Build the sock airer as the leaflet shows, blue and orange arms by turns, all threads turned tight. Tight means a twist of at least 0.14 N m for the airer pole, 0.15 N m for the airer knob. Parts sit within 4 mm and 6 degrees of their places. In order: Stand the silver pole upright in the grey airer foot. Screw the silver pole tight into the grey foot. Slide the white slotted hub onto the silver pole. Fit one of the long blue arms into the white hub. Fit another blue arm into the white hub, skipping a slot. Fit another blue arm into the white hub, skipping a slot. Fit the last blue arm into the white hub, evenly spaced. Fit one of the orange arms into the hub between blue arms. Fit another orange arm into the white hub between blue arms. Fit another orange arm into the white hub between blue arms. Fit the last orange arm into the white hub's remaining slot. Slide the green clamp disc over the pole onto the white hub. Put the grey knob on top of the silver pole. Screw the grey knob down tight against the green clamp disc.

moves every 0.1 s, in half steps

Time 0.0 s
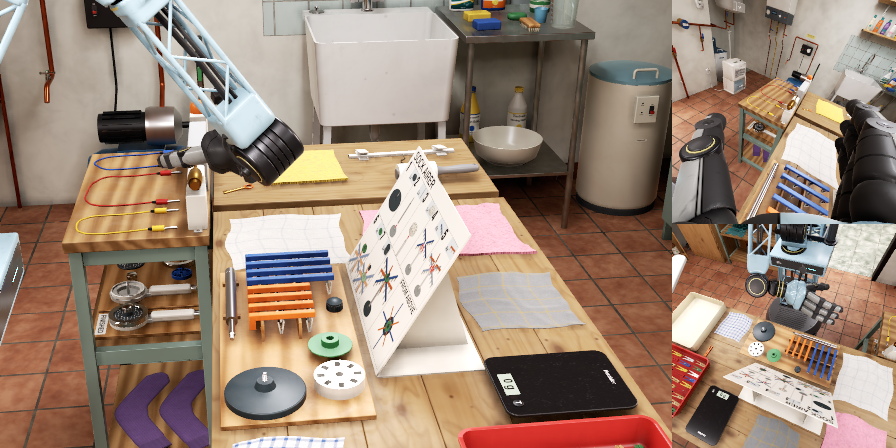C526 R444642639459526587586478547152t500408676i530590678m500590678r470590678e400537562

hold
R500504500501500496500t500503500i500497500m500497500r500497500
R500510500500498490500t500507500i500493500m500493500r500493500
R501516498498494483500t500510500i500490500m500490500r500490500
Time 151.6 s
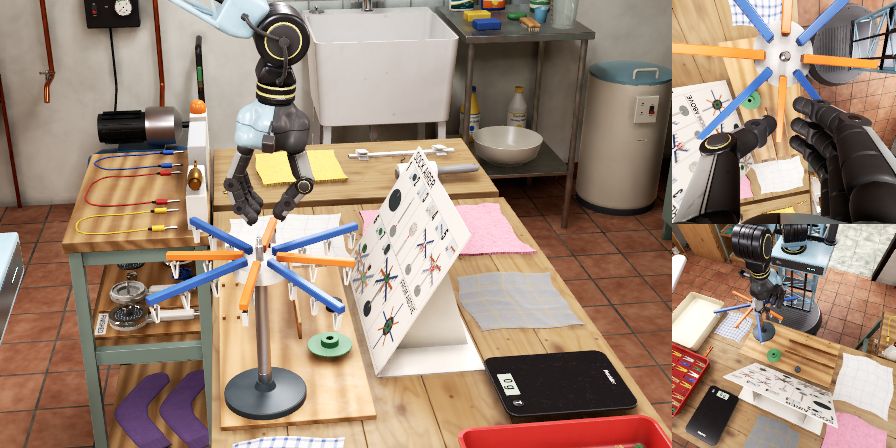C526 R471651587490599499401490508018t500478676i530520678m500519678r470520678e378528570

Rt500499500i500501500m500501501r500501500
Rt500490504i500515504m500511504r500516504
Rt500470508i500548505m500533507r500544506
Rt500443504i500579494m500555503r500574496
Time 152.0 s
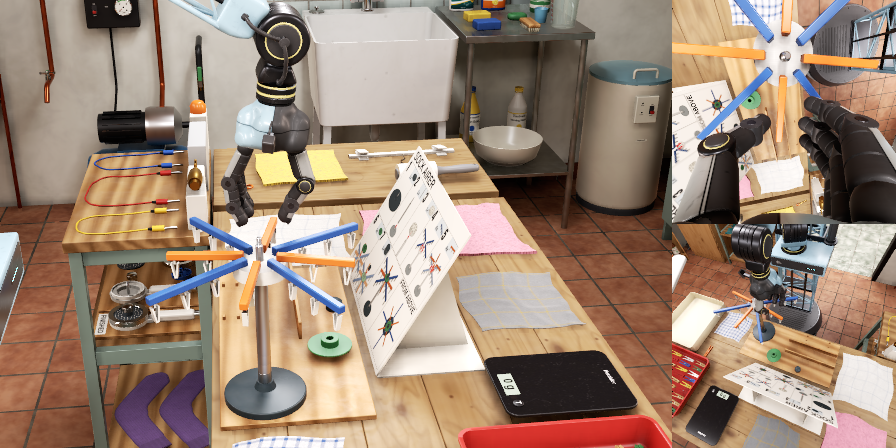C526 R471651587490599499401490508052t500463682i530547684m500539684r470546685e378529570

Rt500442498i500586478m500558497r500577484
Rt500453492i500561474m500542493r500565472
Rt500475493
Rt500487495i500512490r500517488
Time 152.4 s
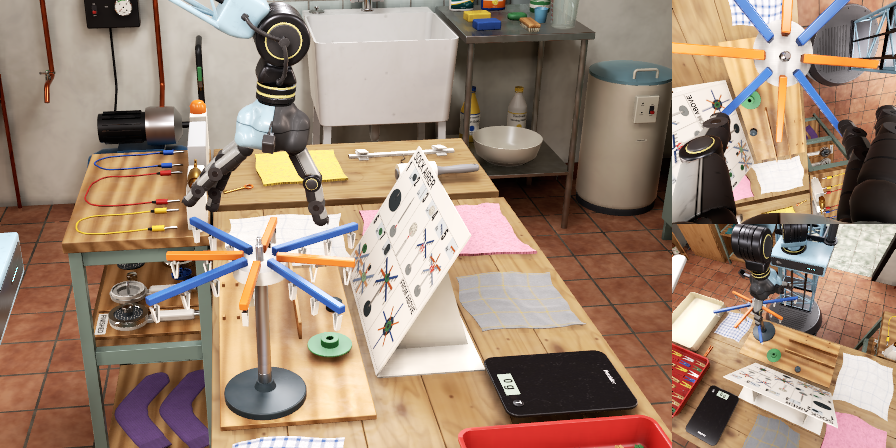C526 R471651587490599499401490508152t500411677i530621660m500589679r470621660e378529570

Rr500507494
R500500503t500499499m500499500r500502498
R503500515498496499500t500504500m500495500
R510500536495492496500t500507500m500491500
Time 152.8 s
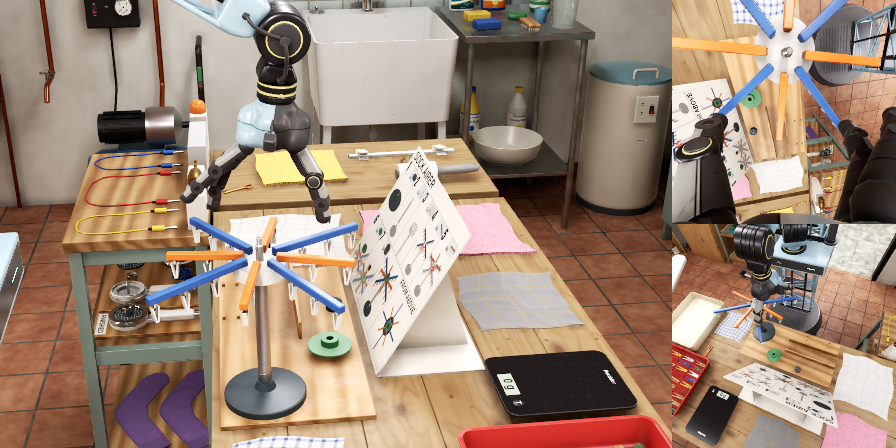C526 R471651589490600498401490506152t500411676i530624657m500586678r470620661e378529570

R521506567491486493500t500510500m500490500
R528516594484480488500t500511500m500489500
R529540605480472484500t500509500m500489500e519526573
R526562599476468481500t500507499m500489499
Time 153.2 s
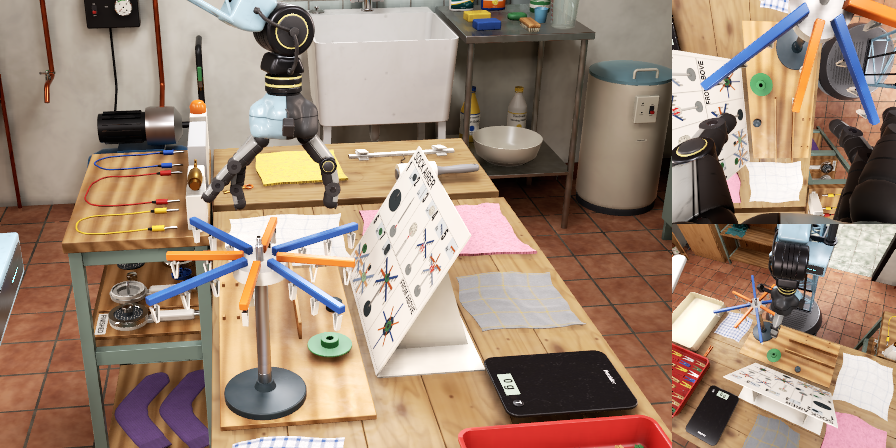C526 R478656608501599485401499490126t500423677i530624657m500573678r470619662e382532581

R519588579472466481500t500506499m500489499
R512608556471464482500t500506499m500489500
R505622532470464484500t500507499m500495500e515550601
R500626516467464484500t500508500m500495501
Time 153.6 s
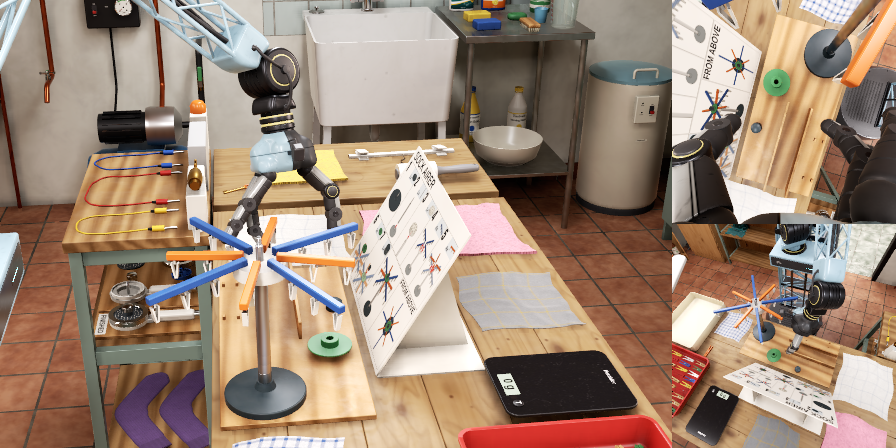C526 R481679618518592466407505464109t500430676i530624657m500562678r470619662e387542601

R496626505467468487500t500509500m500497500
R497626498469472488500t500499500m500495500e520574597
R504620485473476492500t500507501i500496504m500483499r500503497
R514606473479482494500t500499500i500501500m500499500r500506495
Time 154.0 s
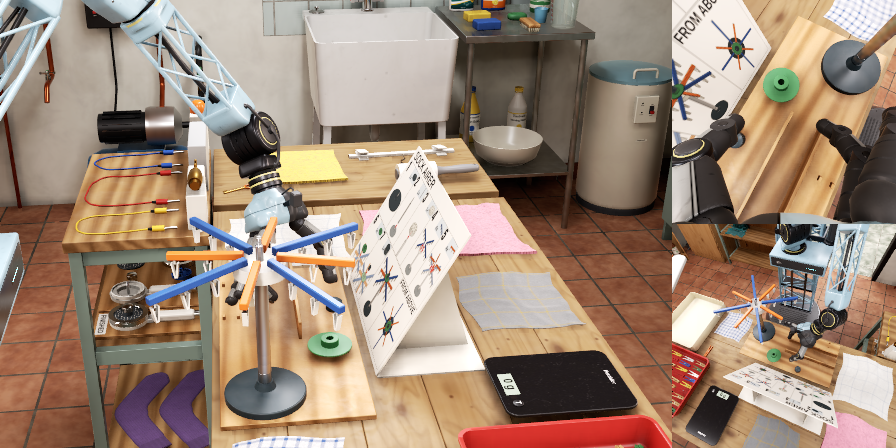C526 R482705617532582452416501446094t500435676i530623658m500552678r470618662e391557622

R527570455488490496500t500504500m500503500
R537536443t500504499r500503497
R534512448t500504500r500503497
R520506465i500502498m500502500r500502498
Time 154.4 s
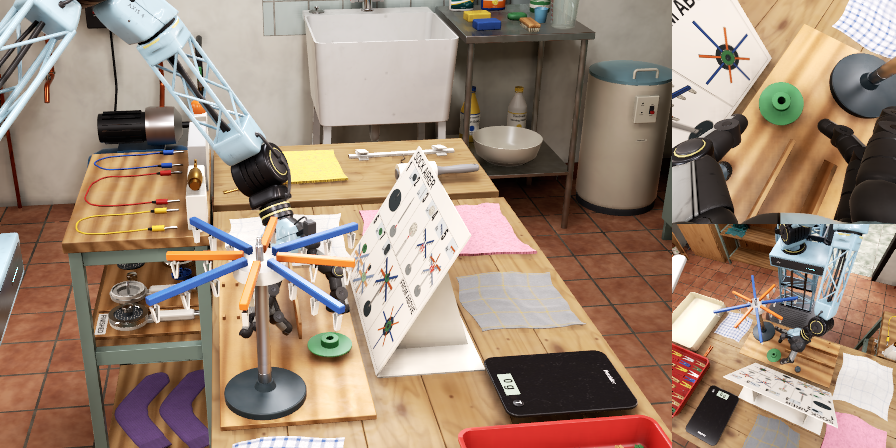C526 R488712607534580450418500443096t500438676i530623658m500558678r470620661e397565626

R508502486t500501500r500503497
Rr500505496
R501500498
hold
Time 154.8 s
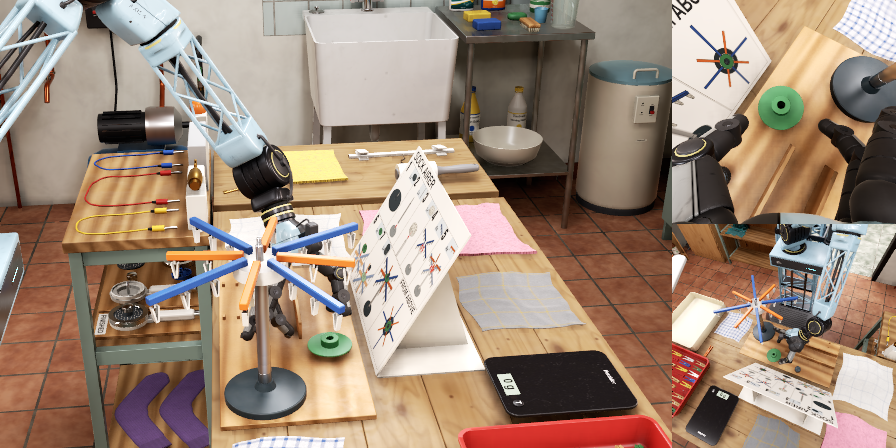C526 R489713606534580450418500443096t500439676i530623659m500559678r470622659e398565626

hold
R504502495
R510504487
R520510478
